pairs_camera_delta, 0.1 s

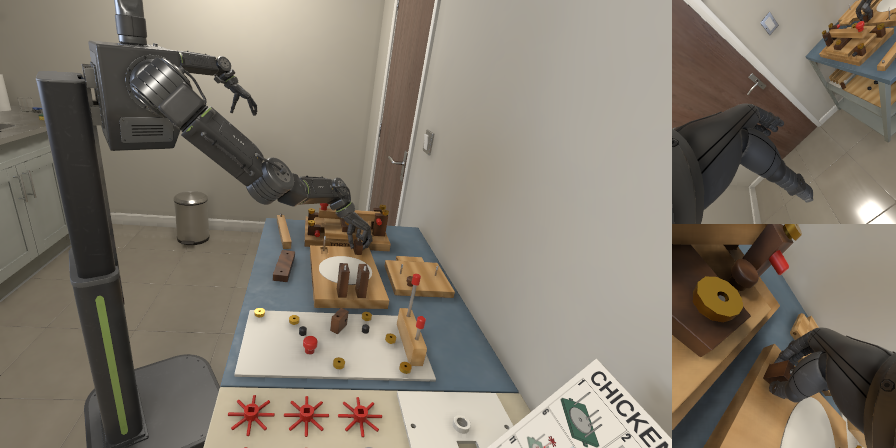R 72 72 1247, -9 98 19, 99 8 8, 19, tips 11 22 105, 20 54 106, 5 55 105, -8 36 47, -18 35 42. L -411 -495 1666, -9 91 40, -100 -10 -1, 81, tips 13 10 103, 18 -89 104, 3 -90 105, -11 -90 102, -24 -88 86. Base. Camera 1469, 10 -91 -41

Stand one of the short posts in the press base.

R: position x=+0 y=-7 z=-4 rotation rx=+0.0 ry=+0.0 rz=+0.0 grip=+3 thumb thumb_x=+0 thumb_y=-2 thumb_z=+0 index index_x=+0 index_y=+2 index_z=+0 middle middle_x=+0 middle_y=+2 middle_z=+0 ring ring_x=+0 ring_y=+0 ring_z=+0 little little_x=+0 little_y=+0 little_z=+0 | L: position x=+0 y=+0 z=+0 | base forward=+0 left=+0 turn_left=+0.0
